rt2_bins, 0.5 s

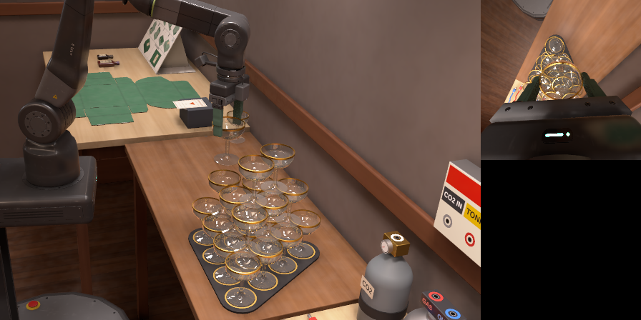R 512 -202 338, 0 0 -100, 64 77 0, 81. Base. Camera 288 -1490 908, 18 87 -45, 98 -17 6

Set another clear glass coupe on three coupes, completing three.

0 141 82 115 128 128 128 77 128 128 128
